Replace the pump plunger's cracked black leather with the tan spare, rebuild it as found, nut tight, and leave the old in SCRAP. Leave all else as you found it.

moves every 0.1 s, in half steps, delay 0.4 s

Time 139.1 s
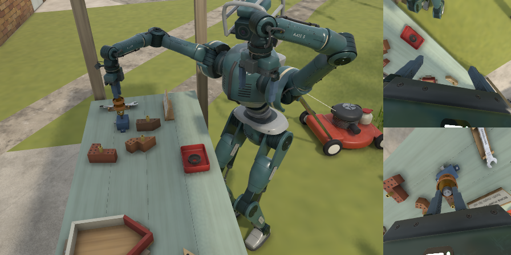C535 R406685585500600500511500599027e452635645 L550623470500600499563499422110e616597489

R500500500500392500500e500500500
R500500500500392500500
R500500500500394500500
R500500500500394500500
R500500500500392500500
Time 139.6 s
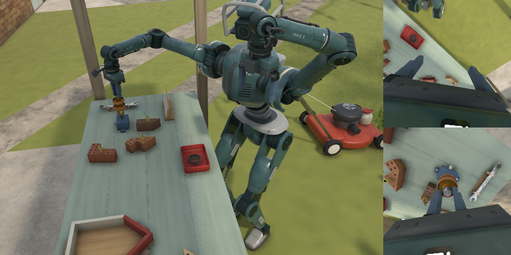C535 R406685585500600500422500562027e451637645 L550623470500600499563499422110e616597489

R500500500502392501500e500500500
R500500500502394501500
R500500500500394500500
R500502500501394498500
R500500500501392498500
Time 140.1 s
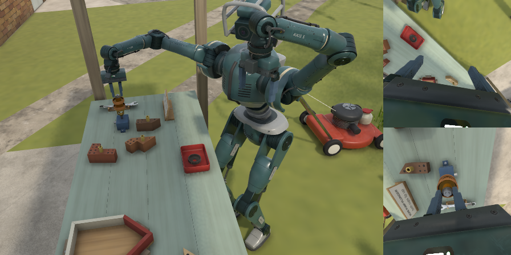C535 R406685585500600500406500467027e451638645 L550623470500600499563499422110e616597489

R500500500500392500500e500498500
R500500500500394500500
R500498500500394500500
R500500500500400500486
R500502500500438500500
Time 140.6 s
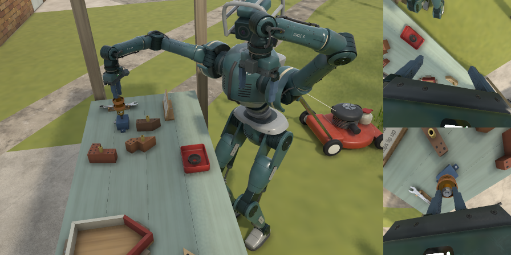C535 R406685585500600500477500403027e450640645 L550623470500600499563499422110e616597489

R500500500500486500500
R501500498500542500500
R501500498500584500500e501492498
R501500498500602500495
R501500498500606500500
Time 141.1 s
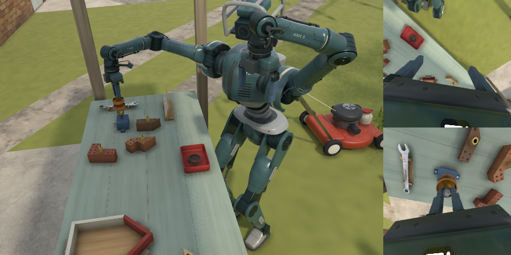C535 R406685585500600500559500420017e450640645 L550623470500600499563499422110e616597489

R501500498500608500500
R501500498500608500500e503494502
R501500498500606500500
R501500498500606500500
R501500498499608502500
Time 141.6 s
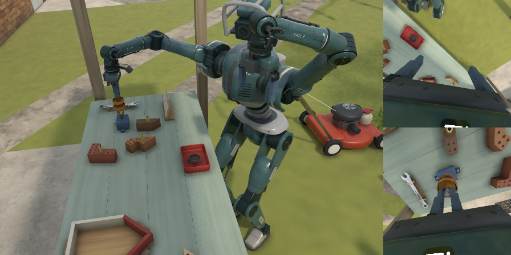C535 R406685585500600500493500400017e451639645 L550623470500600499563499422110e616597489

R501500498499608502500e503492502
R501500498498606499500
R501500498498606499500
R501500498500608500500
R501500498500608500500e503492502
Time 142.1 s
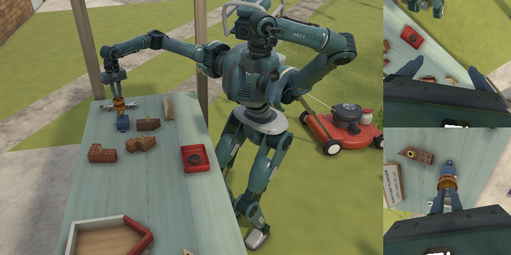C535 R406685585500600501417500444017e451638645 L550623470500600499563499422110e616597489

R501500498500606500500
R501500498500606500500
R501500498500608500500
R501500498500608500500e505492503
R501500498500606500500
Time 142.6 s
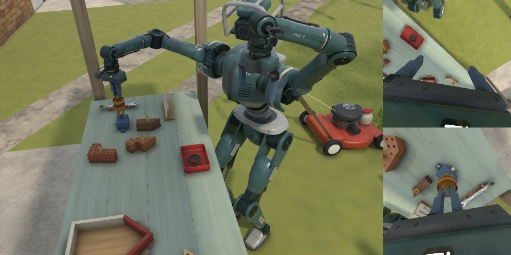C535 R406685585500600500413500550017e451637645 L550623470500600499563499422110e616597489

R501500498500606500500
R501500498500608500500
R501500498500608500500e504490500
R501500498500606500500
R501500498500606500500
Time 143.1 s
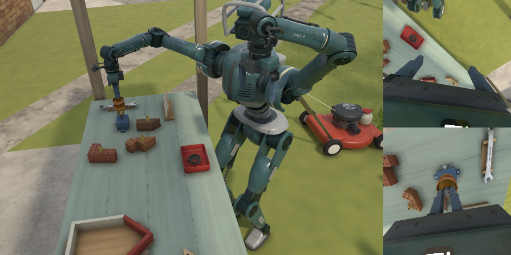C535 R406685585500600500495500600017e452635645 L550623470500600499563499422110e616597489

R501500498500608500500
R501500498499600502500
R501500498499562502500e502494501
R501500498500522500500
hold
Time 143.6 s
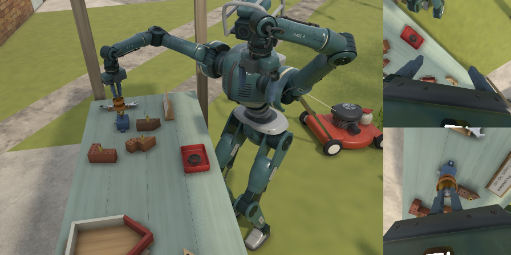C535 R406685585500600500582500558017e452633644 L550623470500600499563499422110e616597489

hold
R501500498500498500510
R501500498500492500500
R501500498500456500500
R500500500500420500500
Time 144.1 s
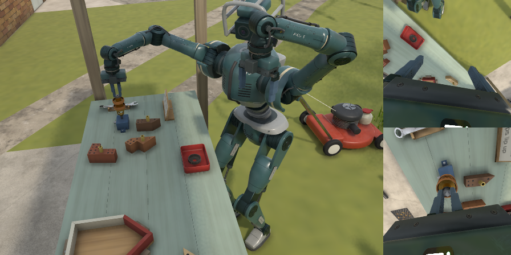C535 R406686585500600500599500513017e452632644 L550623470500600499563499422110e616597489

R499500502500404500500
R499500502500400500500e501502503
R502502501500398500500
R500500500500398500500
R500500500500400500500
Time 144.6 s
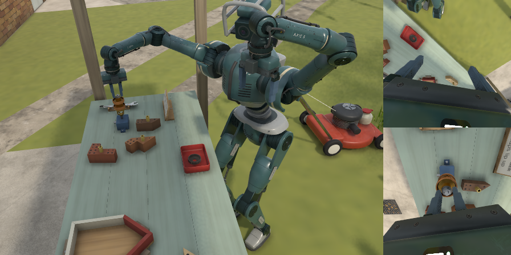C535 R406686585500600500590500543027e452633645 L550623470500600499563499422110e616597489

R500500500500400500500
R500500500500398500500e500502500
R500500500502398501500
R500500500502398501500
R500500500500400500500
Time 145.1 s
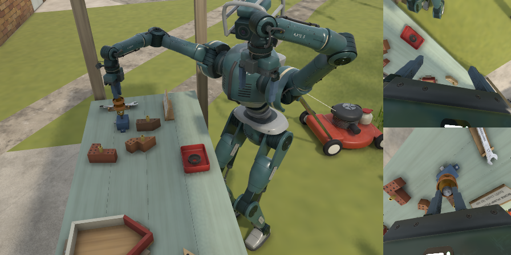C535 R406686585500600500518500598027e452635645 L550623470500600499563499422110e616597489

R500500500500400500500
R500500500500398500500e500498500
R500500500500398500500
R500500500500400500500
R500502500500400500500
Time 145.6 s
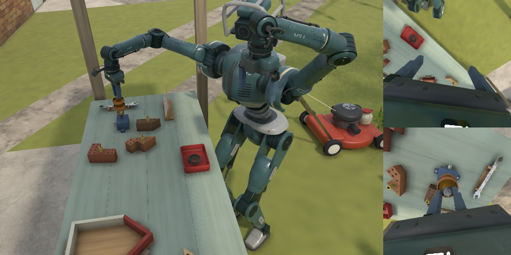C535 R406686585500600500430500572027e451637645 L550623470500600499563499422110e616597489

R500500500500398500500
R500498500500398500500
R500500500500400500500e500500500
R500500500500400500500
R500500500500406500486
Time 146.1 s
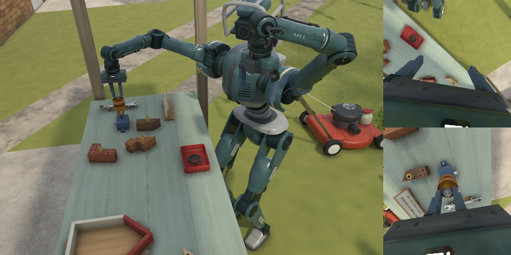C535 R406686585500600500401500485027e451638645 L550623470500600499563499422110e616597489

R500502500500442500500
R499500502500488500500
R500500500500540500500
R500500500500584500500
R500500500500604500500e503490499
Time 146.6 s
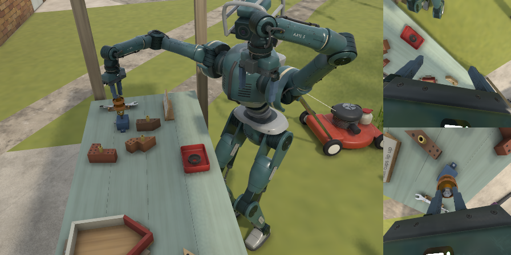C535 R406685585500600500453500412023e451639645 L550623470500600499563499422110e616597489

R500500500500606500500
R500500500500606500500
R500500500500608500500
R502500501500608500500
R502500501500608500500e503490499
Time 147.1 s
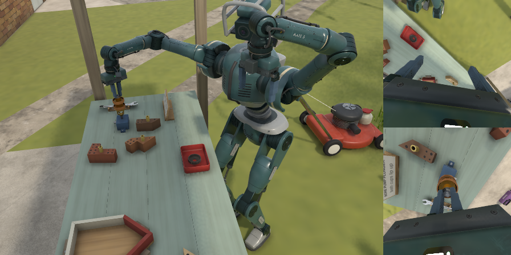C535 R406686585500600500427500432017e451638645 L550623470500600499563499422110e616597489

R502500501500608500500
R502500501500606500500
R503500499498606499500
R504500500498608499500
R504500500499608497500e503490499
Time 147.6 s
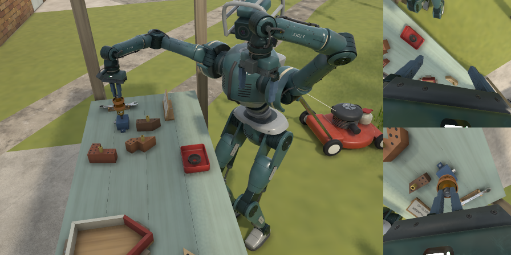C535 R406686585500600500406500535017e451637645 L550623470500600499563499422110e616597489

R504500500499606497500
R503500499501606498500
R504500498501606498500
R504500498500608500500
R504500498500608500500e504488500
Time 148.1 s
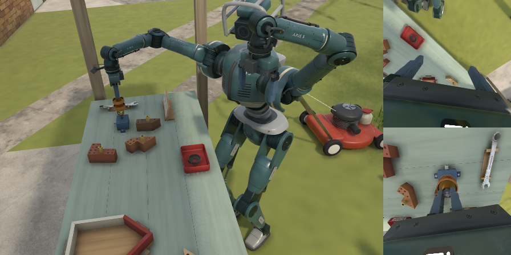C535 R406686585500600500480500598017e452636645 L550623470500600499563499422110e616597489

R504500498498606499500
R504500498498598499500
R502500497498562499500
R502500497498524499500
hold
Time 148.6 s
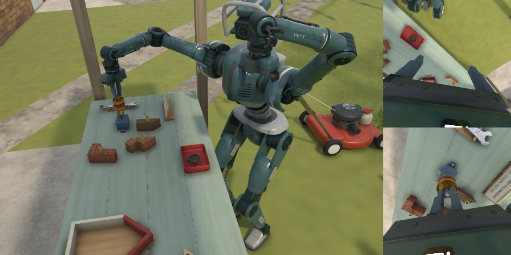C535 R406686585500600501572500569017e452634645 L550623470500600499563499422110e616597489

hold
R502498497500498500529
R502496497
R502484497
R500476500
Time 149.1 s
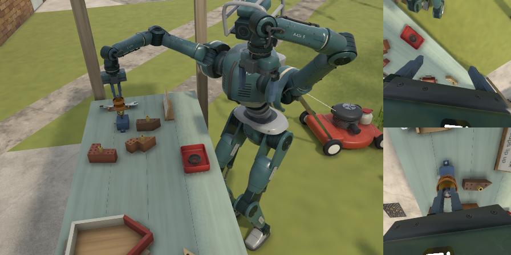C535 R406686586500600500596500527017e452633645 L550623470500600499563499422110e616597489

R498474508498498499500
R494478517500494500500
R488496539500478500500
R481516558500458500500
R477536573500438500500
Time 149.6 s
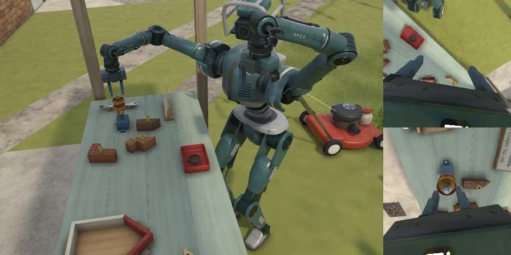C535 R406683585500600500596500528045e452632644 L550623470500600499563499422110e616597489

R474546578500422500500e511528544
R474550578500414500500e511528540
R475552576502414501500e512530538
R476556574502414501500e511530532
R477556573500414500500
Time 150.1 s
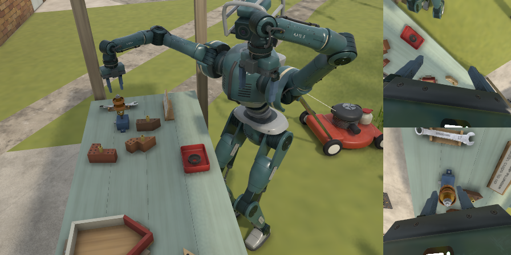C535 R402684597500600500583500555046e454636652 L550623470500600499563499422110e616597489

R478556566500424500500
R480554560502438501500
R485544544502460501500
R492532528500482500500
R497516512
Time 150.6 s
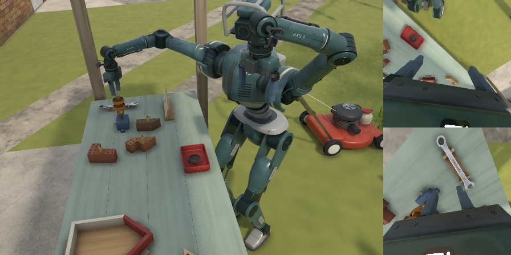C535 R396697616500600500526500597046e457644661 L550623470500600499563499422110e616597489

R498504503
hold
hold
hold
hold
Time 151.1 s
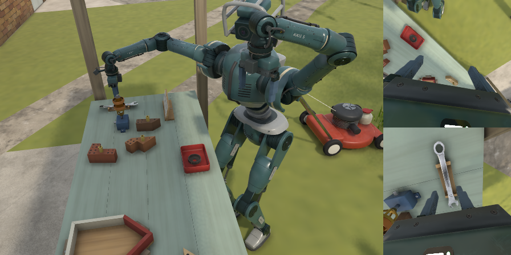C535 R392709628500600500486500599046e458648664 L550623470500600499563499422110e616597489

hold
R500524500
R500548500
R499562502
R499564502500498500500
R500554500
R500538500
R500520500
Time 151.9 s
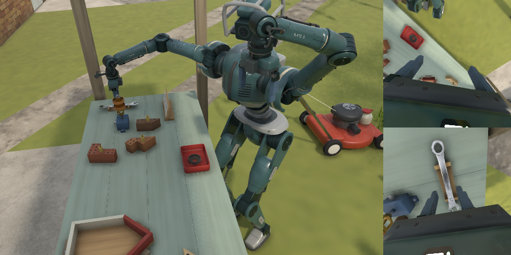C535 R392716628500600500486500599046e457649663 L550623470500600499563499422110e616597489

hold
hold
R500500500500500500460
R500500500500500500460
R500500500500500500460
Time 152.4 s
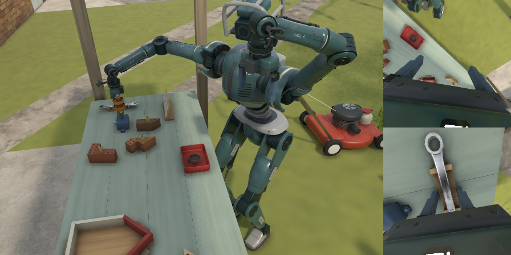C535 R392727628500600500486500599046e456652662 L550623470500600499563499422110e616597489

hold
hold
hold
hold
hold
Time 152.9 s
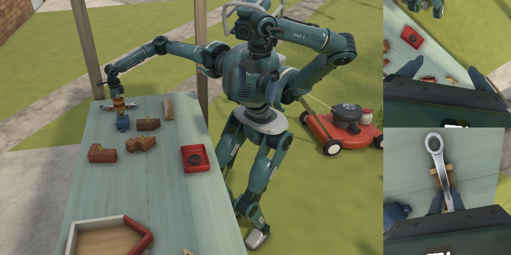C535 R392727628500600500486500599018e456652662 L550623470500600499563499422110e616597489

R500474500
R497448498499504502500
R491428485499512502500
R483420471500520500500
R473420460501530498500
R469428455501536498500
R469432451500538500500
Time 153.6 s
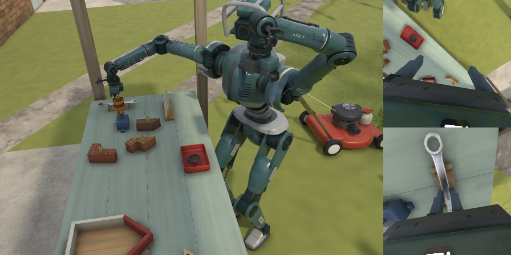C535 R391721628500600500487500599017e457651663 L550623470500600499563499422110e616597489

R469436448500538500500
R469440443502538501500
R471444440502536501500
R477450439499532502500
R483462440499526502500
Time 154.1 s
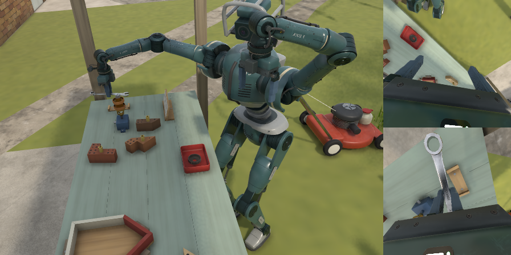C535 R385701618500600500515500599017e452644651 L550623470500600499563499422110e616597489

R498484454500516500500
R512502470500508500500
R511508486
hold
hold
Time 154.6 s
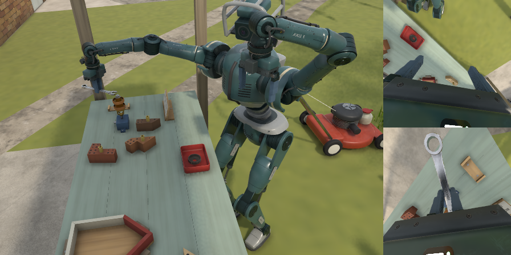C535 R378687602500600500545500589017e447639629 L550623470500600499563499422110e616597489

hold
R503498499
R507498500
R510498499
R511498497
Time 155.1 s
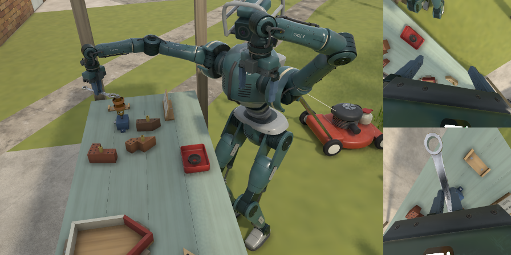C535 R379688597500600500549500587017e447639629 L550623470500600499563499422110e616597489

R512500496
R514500492
R501496498500500500500
R500496496
hold
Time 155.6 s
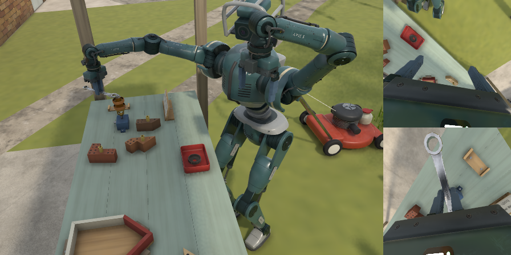C535 R381687597499600500549500587017e448639632 L550623470500600499563499422110e616597489

hold
hold
hold
R500500500501500498500
hold
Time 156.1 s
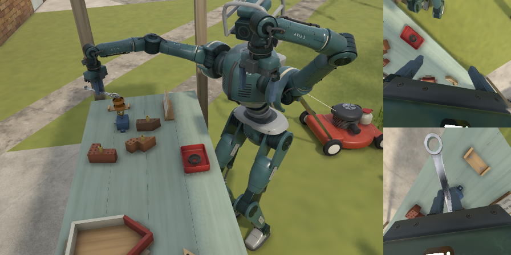C535 R381687597499600500549501587017e448639632 L550623470500600499563499422110e616597489

R502500501
R502500504500502500500
R501498506498504499500
R501498506498504499500
R501500506500504500500
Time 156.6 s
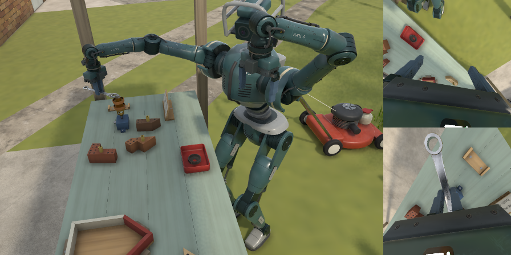C535 R381688597500600500549500587017e448639631 L550623470500600499563499422110e616597489

R501500506
R500498504500504500500
R500498504500504500500
R502500504500504500500
R505500503
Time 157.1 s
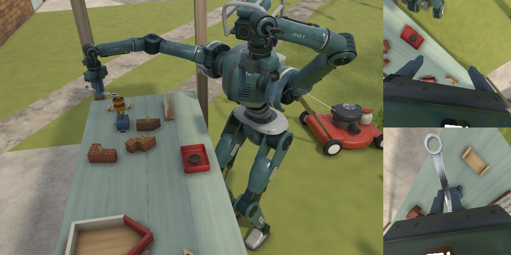C535 R381688598500600500552500586017e448639633 L550623470500600499563499422110e616597489

R507498500
R509498496
R513498494
R515498495
R517498496
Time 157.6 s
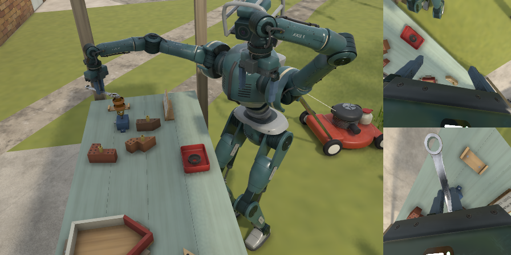C535 R382688599500600500554500584017e448639634 L550623470500600499563499422110e616597489

R519498495
R501498498500498500500
R499496497499496497500
hold
hold
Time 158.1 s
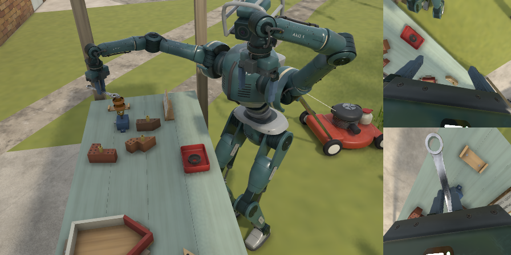C535 R383688599499600500556501583017e449638637 L549623470500600499563499422110e616597489

hold
hold
R503500499501496498500
R501500498501494498500
R501500498500492500500
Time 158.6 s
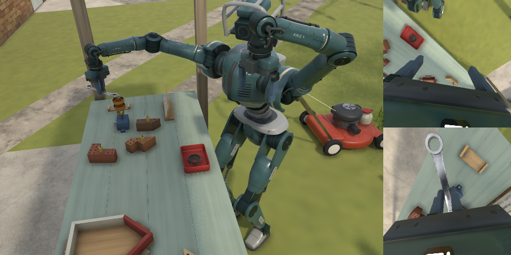C535 R383687599499600500556500583017e449638636 L550623470500600499563499422110e616597489

R499500497
R499500497501494498500
R499500497501492498500
R499500497
R498500499500494500500
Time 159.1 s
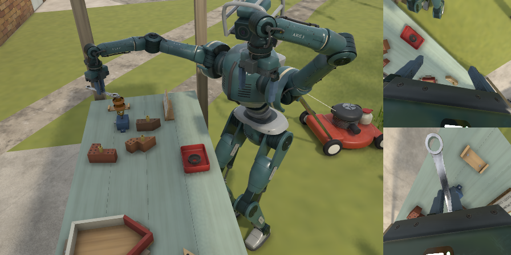C535 R382688598500600500554501584017e448639635 L550623470500600499563499422110e616597489

R498498499
R499498497502494501500
hold
R507500497
R511500497
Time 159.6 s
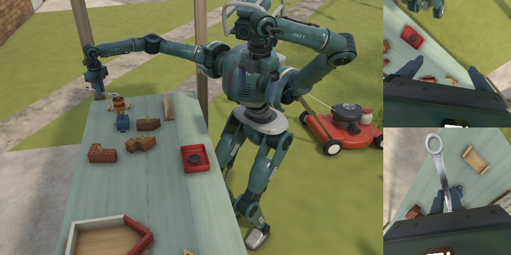C535 R382688598500600500551500586017e448639633 L550623470500600499563499422110e616597489

R514500497
R518500494
R503496499500498500500
R501496498499496497500
R501496498
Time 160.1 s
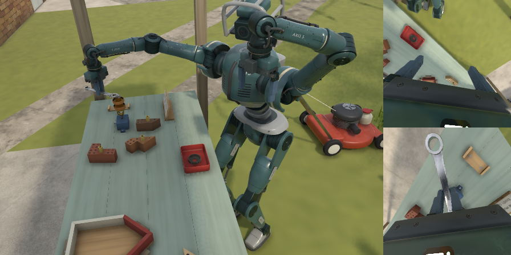C535 R382688597499600500550500587017e448639633 L549623470500600499563499422110e616597489

hold
hold
hold
R494492501
R488482500499496497500
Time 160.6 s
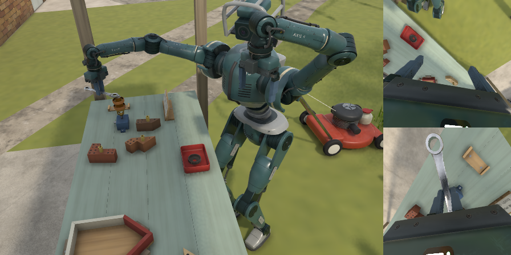C535 R382688597499600500550500587017e448639633 L550623470500600499563499422110e616597489

R501460487
R523444470
R548446448
R563464431
R567490426
R562512430
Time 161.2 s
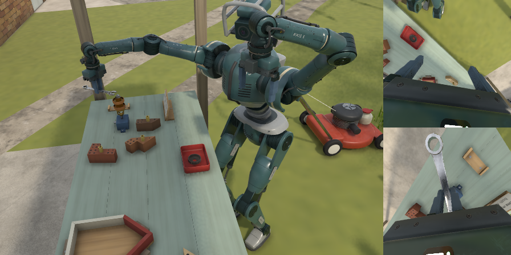C535 R381684596501600500548500588017e448638629 L550623470500600499563499422110e616597489

R544526452
R525530475
R508520491
R502508497
hold
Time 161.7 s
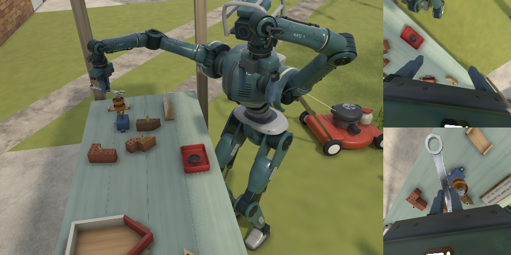C535 R396677579500600500548500588017e449633631 L550623470500600499563499422110e616597489

hold
R499498502
hold
hold
hold
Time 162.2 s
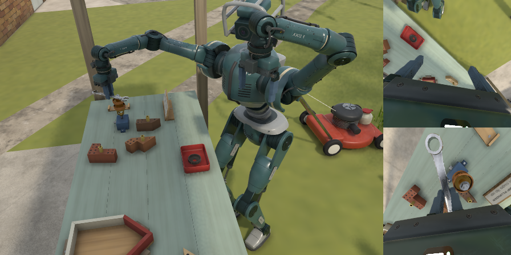C535 R400681576501600500548500588017e449634632 L550623470500600499563499422110e616597489

R478498512499498502500
R454498526499494502500
R432502538500486500500
R420506547502478501500
R431510544502480501500
R448512536502486501500
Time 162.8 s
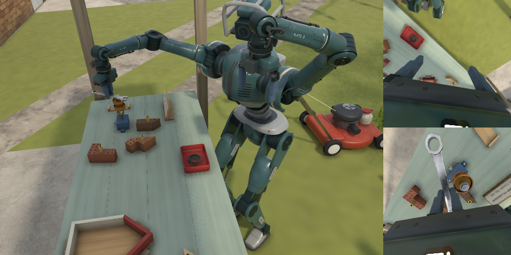C535 R398681577500600500548500588017e449634631 L550623470500600499563499422110e616597489

R458512530502488501500
R476518523500490500500
R496526514499494502500
R502518508
R502504504
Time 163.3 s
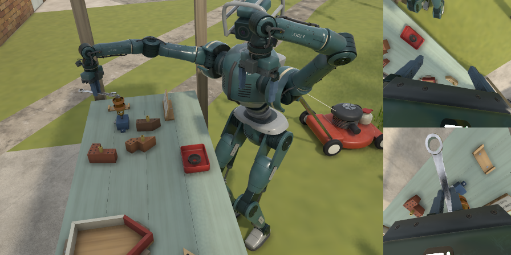C535 R380683587500600500534500594017e447639619 L550623470500600499563499422110e616597489

hold
hold
hold
R503500502
R509500501
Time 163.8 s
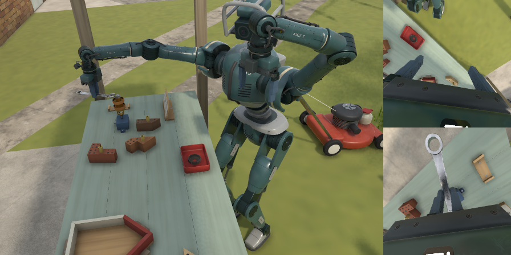C535 R377688591500600500529500596017e447641620 L550623470500600499563499422110e616597489

R512498500
R510498499
R510498499
R513498498
R510498499
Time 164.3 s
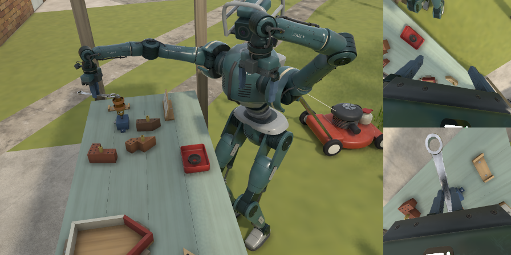C535 R378688591500600500529500596017e447641622 L550623470500600499563499422110e616597489

R510500499
R510500499
R510498499
R510498499
R510500499
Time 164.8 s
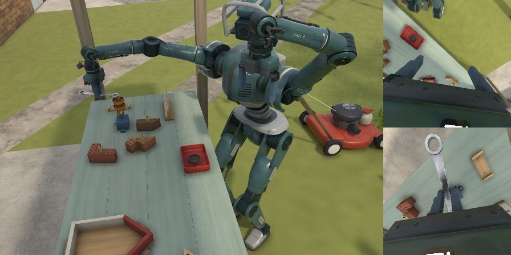C535 R381688591500600500529500596017e447640627 L550623470500600499563499422110e616597489

R510500499
R513500498e502490508
hold
R503496499500500500500
R502498497501498498500
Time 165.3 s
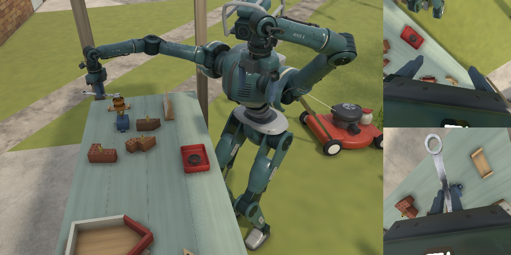C535 R383688591499600500529500596017e448640631 L550623470500600499563499422110e616597489

hold
hold
hold
hold
R505500503499506497500
